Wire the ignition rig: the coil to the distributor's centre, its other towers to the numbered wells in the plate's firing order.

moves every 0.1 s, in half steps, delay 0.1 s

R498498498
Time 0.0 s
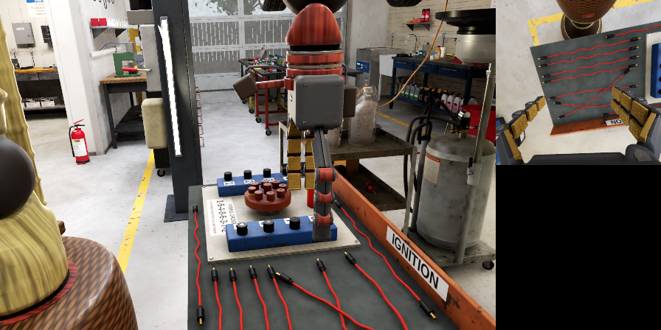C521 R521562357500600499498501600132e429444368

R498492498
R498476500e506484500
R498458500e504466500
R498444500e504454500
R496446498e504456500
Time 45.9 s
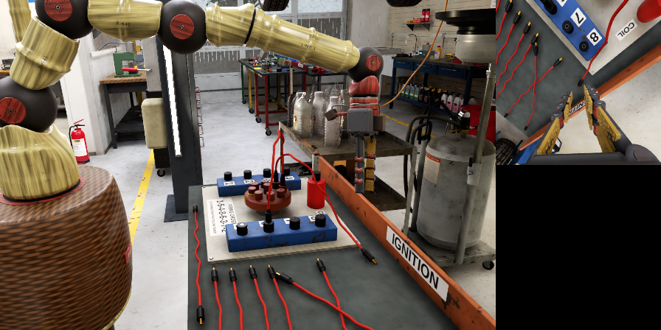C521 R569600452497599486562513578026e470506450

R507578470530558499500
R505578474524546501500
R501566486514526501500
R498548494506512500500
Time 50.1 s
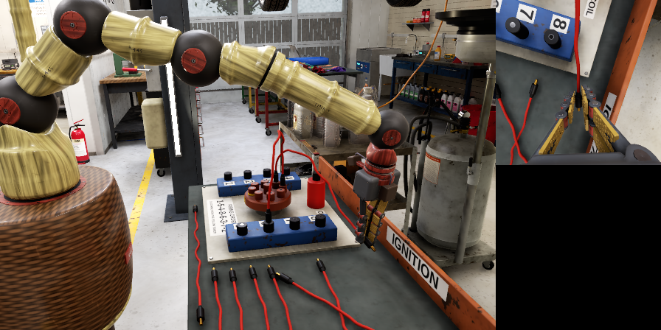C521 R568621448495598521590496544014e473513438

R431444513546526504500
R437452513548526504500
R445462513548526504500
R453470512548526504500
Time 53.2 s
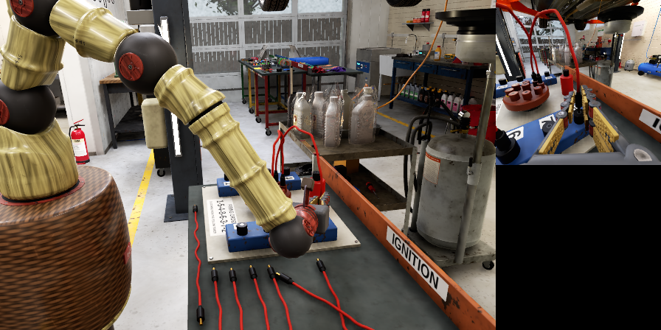C521 R545612466536519591593498464014e455518421

R498508500
R496506500
R498504502498500500500
R498502502
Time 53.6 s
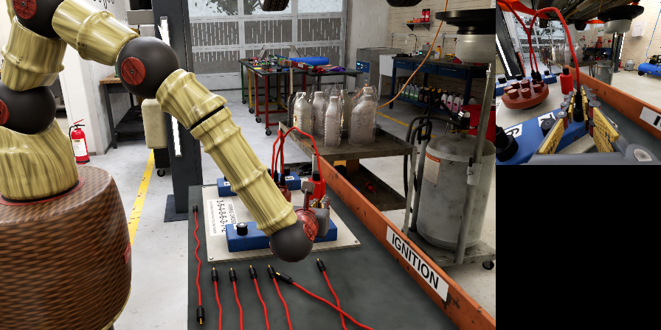C521 R545614466536519591593498464014e456519421

hold
hold
R496510502
R494518504496502502500
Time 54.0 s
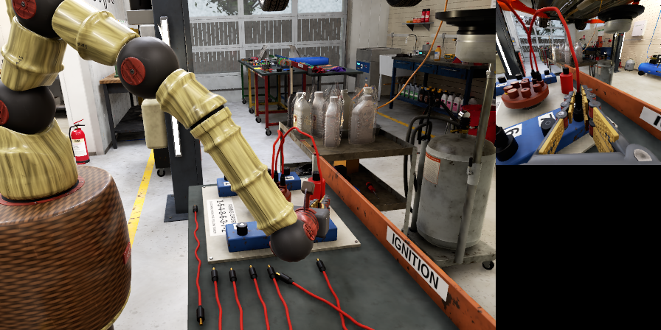C521 R545614466536519591593498464014e456519421

R492524504494502502500
R490526506492500504500
R490532506
R490538506492500506500
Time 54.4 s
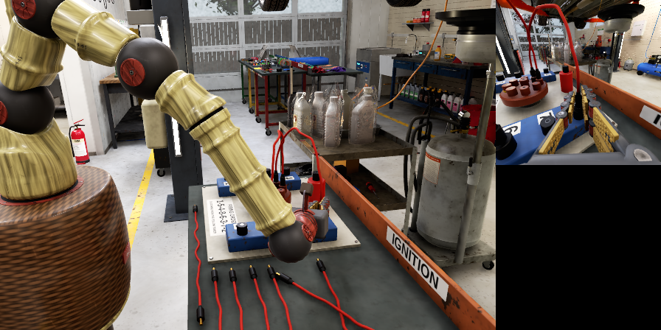C521 R545615466537520591593496463014e456519421

R488542505
R488540505492500508500
hold
R488534505492500508500
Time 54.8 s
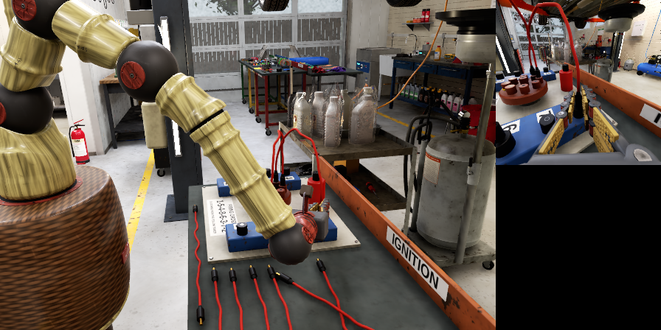C521 R545616466537521591593496463014e457521421

R492518504496500506500
R494502502502500502500
R496494500
R498488498502500500500
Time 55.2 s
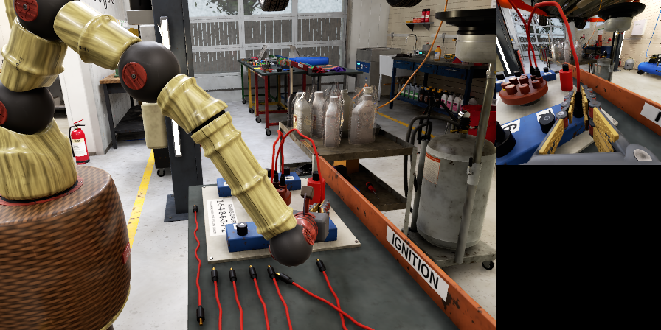C521 R545617466536520591593497464014e457521421

R498488498502500500500
hold
hold
R498492500500500498510
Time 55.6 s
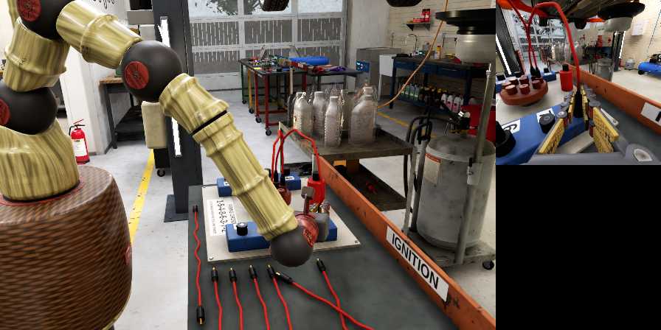C521 R545617466536520591593498464014e456520421

R498496500500500500509
hold
R496496498
R491494488
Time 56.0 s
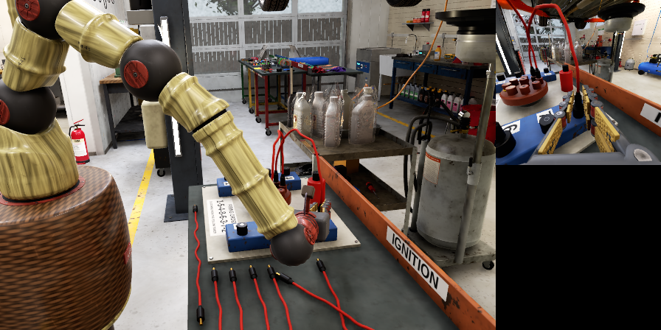C521 R545616466536520591593497464022e457520421

R485486475498500498500
R478474455492498490500
R471466445481494479500
R470472448466486462500
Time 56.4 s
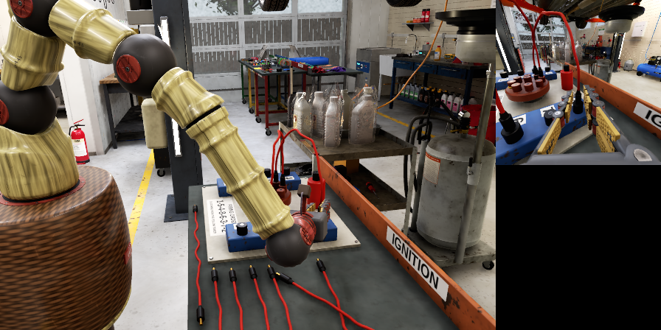C521 R542613459536521591593492464023e455518418

R476480463455478446500
R479490473449468439500
R481490473447464439500
R481490471449460441500
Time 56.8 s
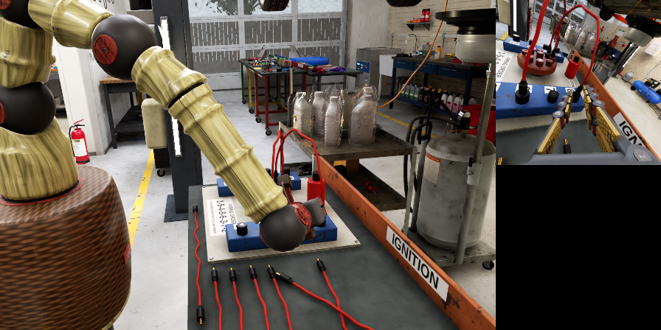C521 R537610450531538587584447493023e447508417

R479492471451456444500
R477496473453452446500
R481496475453450446500
R481498477455446448500
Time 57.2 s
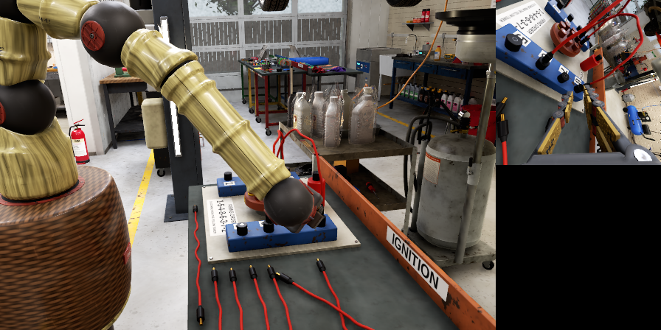C521 R534609444523556580553424538023e442503419

R483500477456444450500
R483500477458442452500
R483502477460440454500
R483502477462436456500
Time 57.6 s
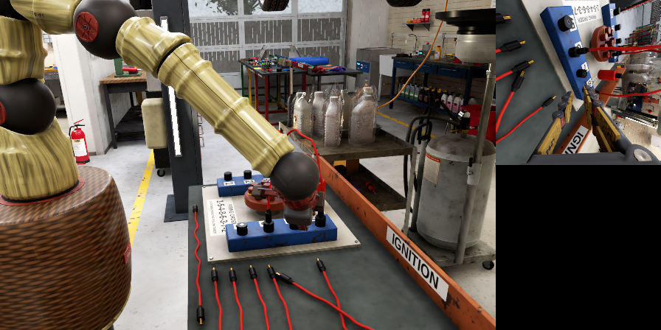C521 R531610440515569570511428568023e440501421

R485500477462434456500
R485502479464432458500
R483502479466430462500
R485502479466428464500
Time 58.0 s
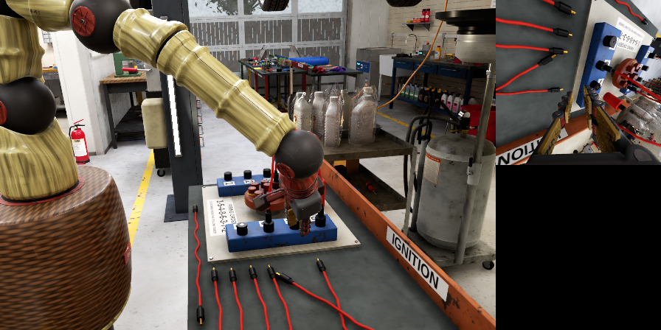C521 R528611435508582557457451576023e438498424

R485504477468426466500
R483506477470424468500
R483506477469424470500
R487504479471422473500
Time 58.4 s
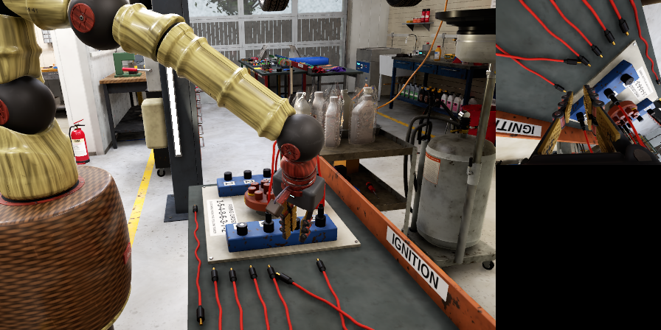C521 R525612430503592538412484544023e435497428

R485506479471420477500
R487508479473418481500
R489510479473416483500
R491512484475416487500
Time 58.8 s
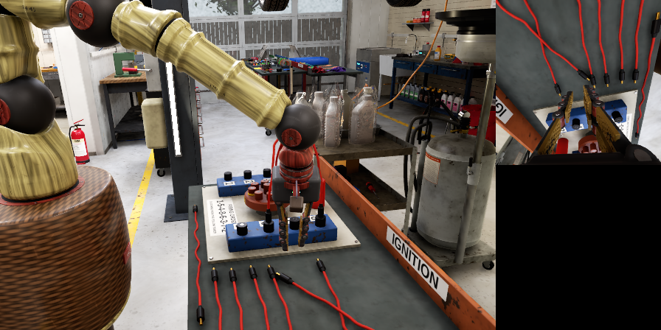C521 R523614425500598521401502490023e433496431

R491514488476416491500
R491520488480424495500
R492528490484436497500
R492532492490458500500
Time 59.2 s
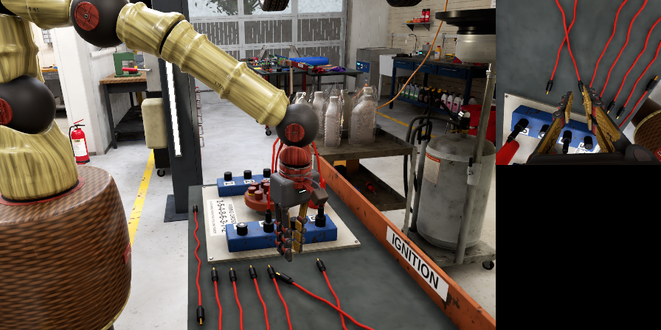C521 R522619423497600506420501441023e435497434

R496532496496480500500
R496520498
hold
R498496500500500498500
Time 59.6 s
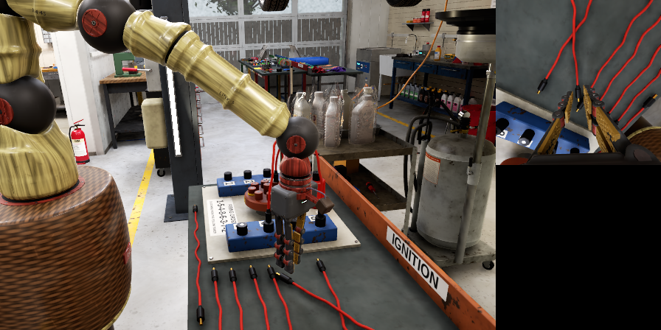C521 R522624422496600504425500434023e436499434

hold
hold
R500520504
R500544506498498500500
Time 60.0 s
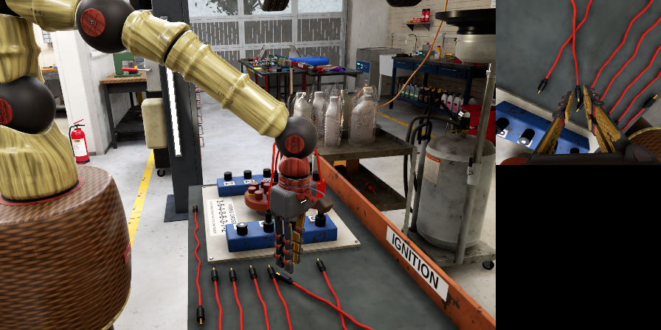C521 R522624422497600504425500433023e436499434

R496556508
R498546504
R498536502
R496528502
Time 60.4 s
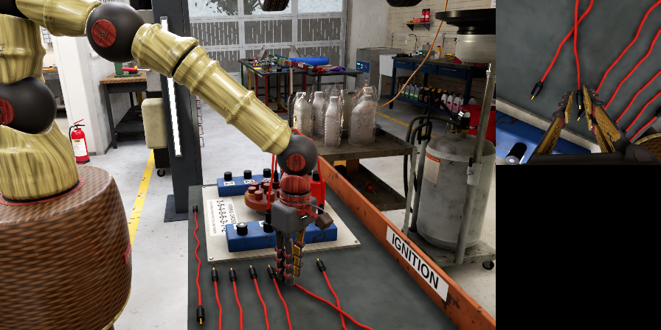C521 R522635424496600503426499433023e440504434

R496514500
hold
R496504500502500500477
hold
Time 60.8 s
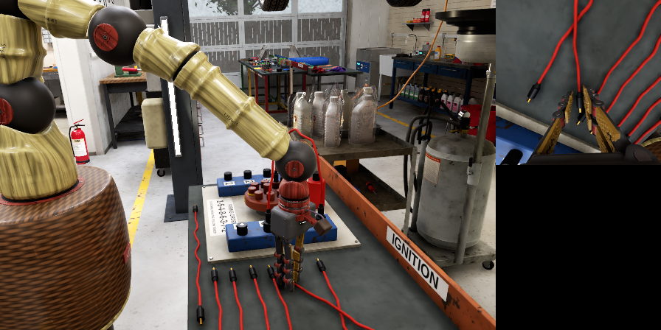C521 R522637424497600503426500433023e440505434

Re542458494
hold
hold
hold
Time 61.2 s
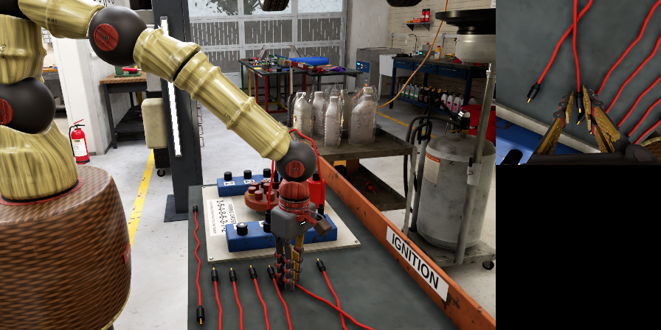C521 R522637424496600503426499433019e441505434

R498502502
Re540456494
Re540456494
Re540456494
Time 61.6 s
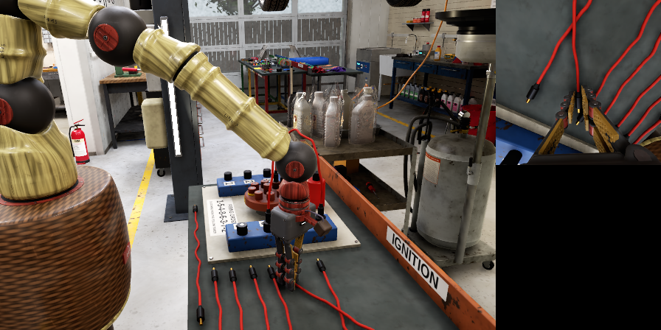C521 R522637424496600503426499433014e441505434

Re540456494
hold
hold
hold
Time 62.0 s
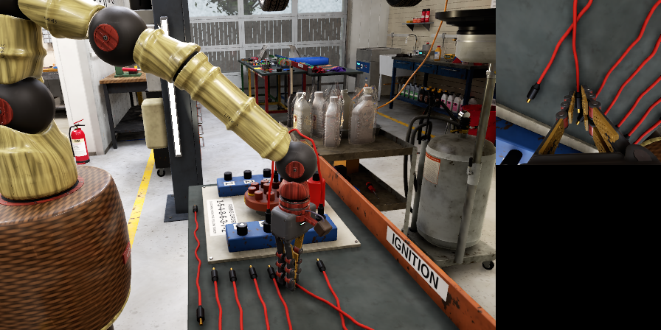C521 R522637424496600503426500433013e441505434

R498486502
R496468502500498498500
R490440506496498496500
R473420511490498496500
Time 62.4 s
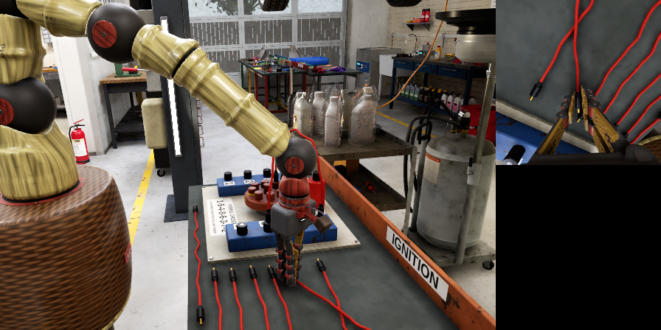C521 R522634424497600503426500432013e439504434

R447420527478494495500
R420436544464490492500
R407448559457486488500
R409450568455484484500
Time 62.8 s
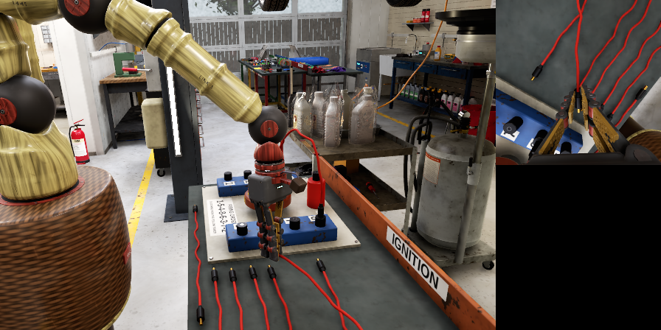C521 R510620430504599486430493429013e426490441

R424452572457480480500
R440456575459478476500
R456458578461476472500
R466460580465476470500
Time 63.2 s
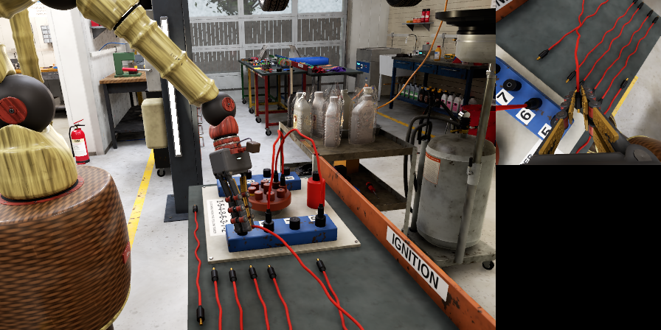C521 R496611445523589460438482424013e409478450

R474460585470476466500
R480460587472474465500
R484460587476472463500
R488462590478472461500
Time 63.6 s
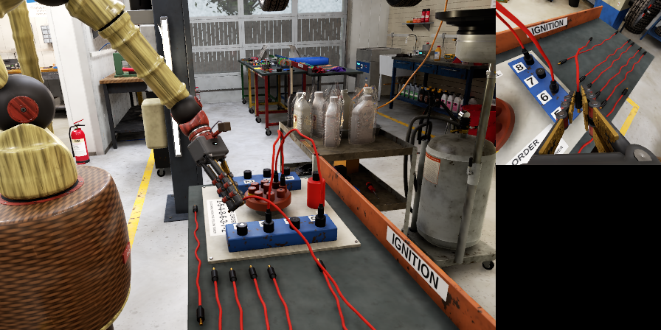C521 R491603464553568449448478417013e400476459

R492464592482472459500
R495464594486472459500
R501466596490472457500
R509470597492470456500
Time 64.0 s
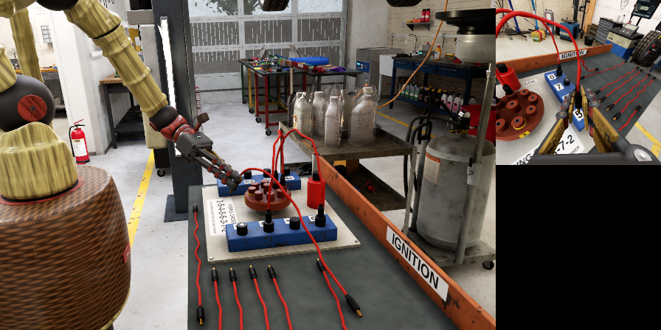C521 R490597481575547454458481411013e400477466

R527480599496472454500
R547490598500474456500
R576512582504480458500
R599530557508486464500
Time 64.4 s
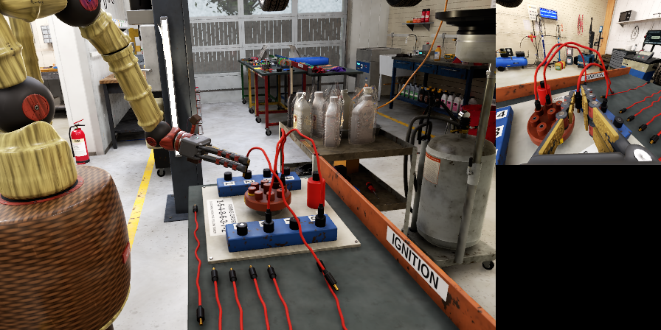C521 R499594502593518469470492405013e407490483

R601542529505492474500
R588540510503494484500
R562534495500494490500
R541524490500496494500
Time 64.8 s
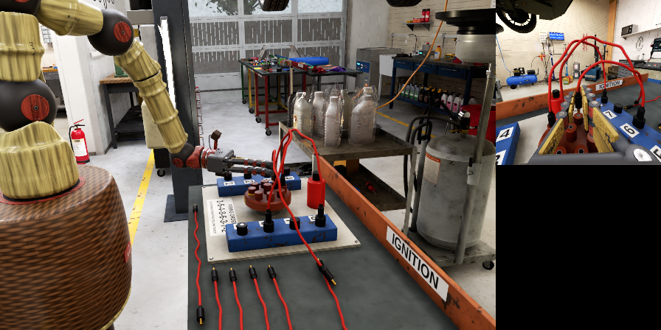C521 R516602507596507472473498404013e417503488

R520512491
hold
Re551478553
hold
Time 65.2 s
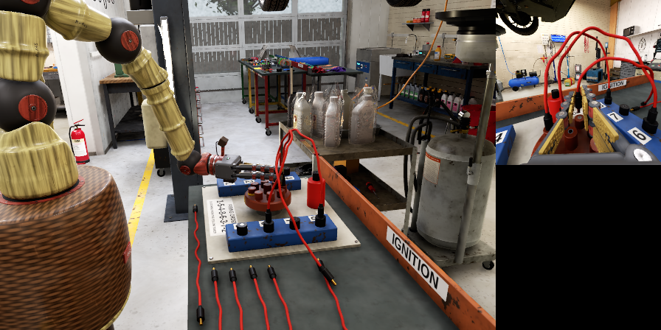C521 R520605506596505474474499404013e421508489

Re549478552
Re549478552
hold
R500496496
hold
R498496496
hold
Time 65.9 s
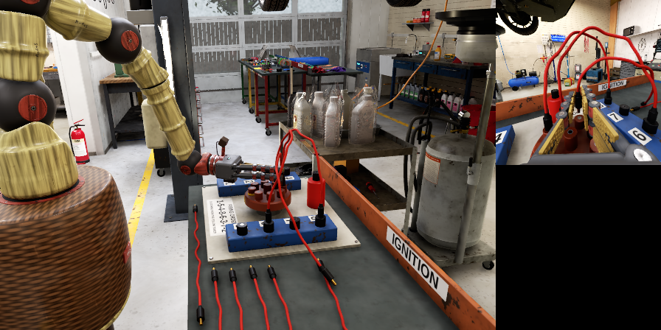C521 R520605506596505474474499404013e422508489

hold
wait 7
R496504498
R494512498498500500500e511516517
R496514498
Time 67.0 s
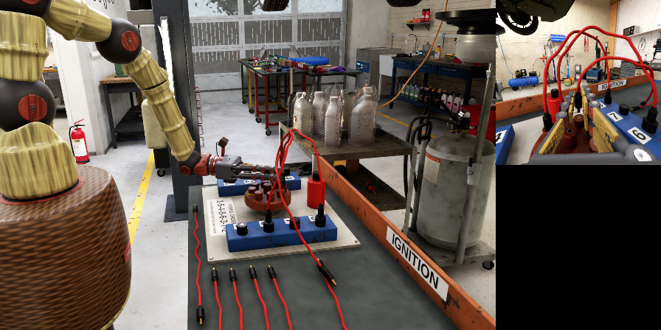C521 R520606505596505474474498404013e422508489

R498510498
R498510498
R496510496
Re519504523
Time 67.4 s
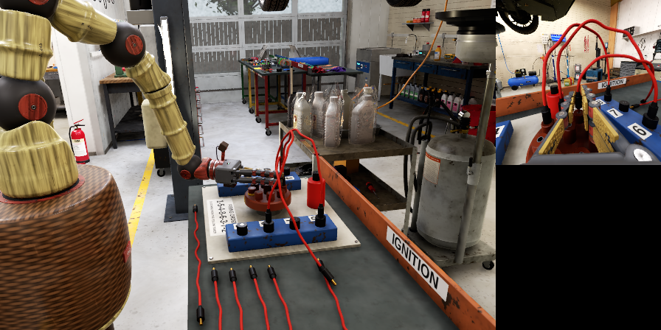C521 R520609506596505473474498404013e423511491

R498502498
Re517500517
hold
hold
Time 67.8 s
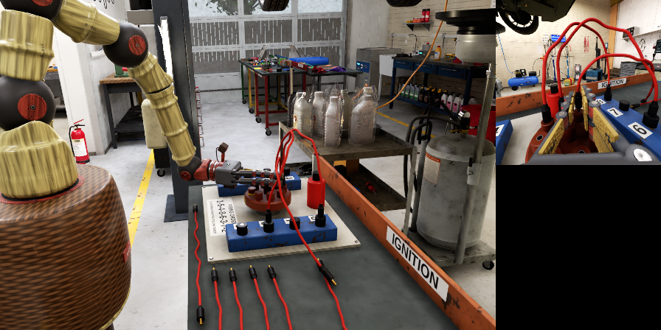C521 R520610506596504473474498404013e425511492

hold
R498508494502500502500
R496516492502500504500
R496524492500500506500
R496528490500500508500
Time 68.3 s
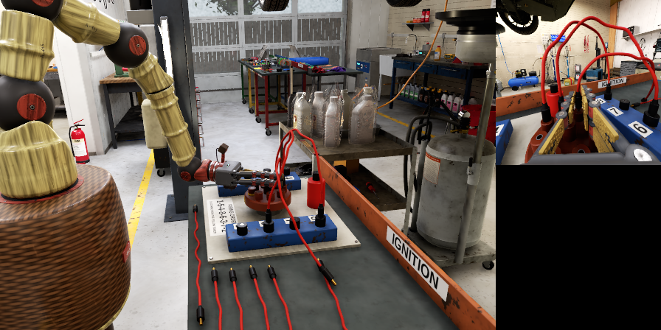C521 R520611505596505474474498404013e425511493

R494530490500500510500
R495536488
R495540488499500512500
R493542486
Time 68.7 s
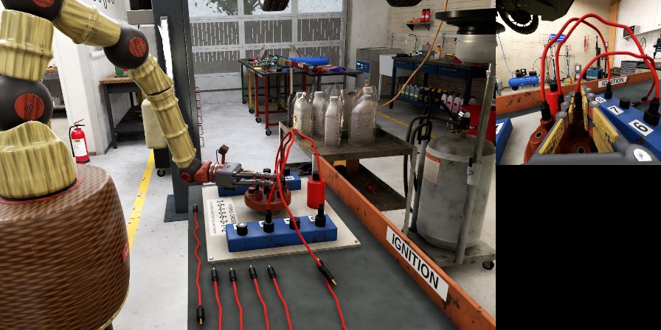C521 R520612505596505474474498403013e426513493

hold
R493532486
R494518492500500508500
R496504496500500502500
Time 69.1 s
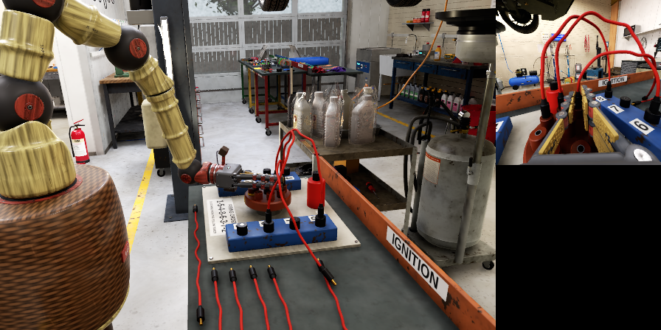C521 R520612505596505474474498403013e426513493

R498496498500502500500
R498492500500500498500
R498490500500500498500
hold
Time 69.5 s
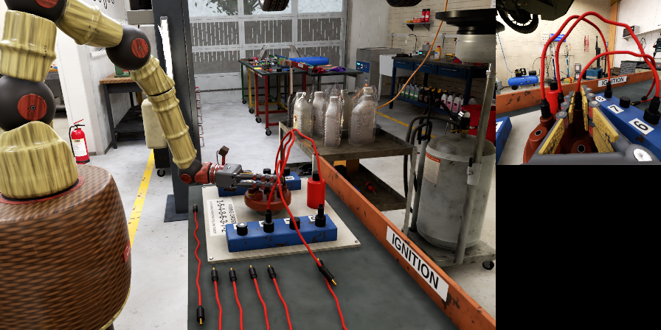C521 R520612505596505474474498404013e426512493

Re532488538
Re532488538
hold
Re525494529
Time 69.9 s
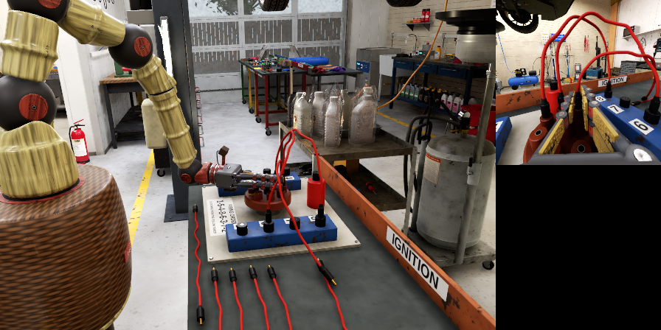C521 R520612505596505474474498404013e427511494

Re525494529
Re525494529
R498492498500500498510
R498496498500500498509
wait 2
R490498498
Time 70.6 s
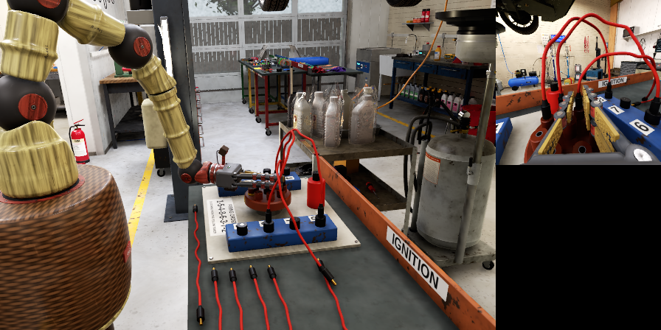C521 R520612506596504474474498404022e427512494

R480490501
R462474498502500502500
R444454491504502502500
R439438471514512501500
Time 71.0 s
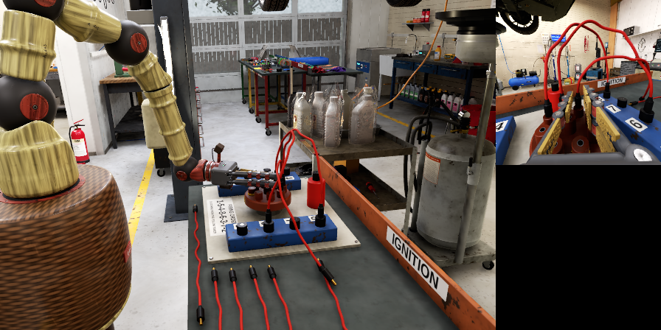C521 R514608506596506474474499404022e422506494

R449430445526528497500
R460426426536542496504
R462426418538550494500
R462426418538554492500
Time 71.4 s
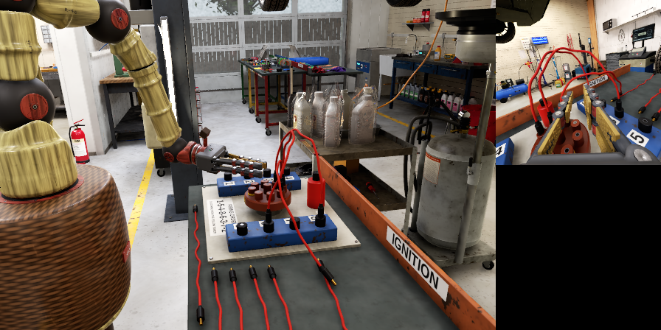C521 R505594493588512454452519414022e415492488

R464432420538554492500
R472440425538554492500
R481450431539554490500
R489460433537554490500
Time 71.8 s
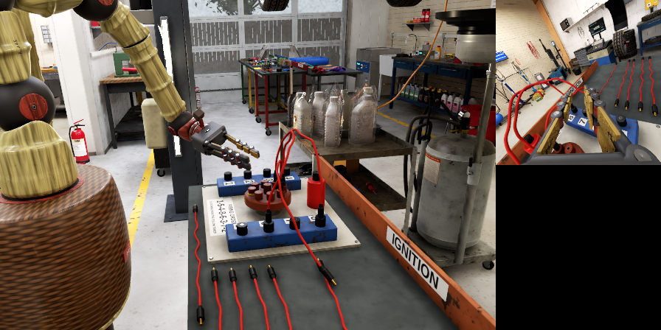C521 R499582479568523430429542444026e413481481

R497468438535556490500
R501474440533556490500
R505478446533556488500
R507484446533554488500
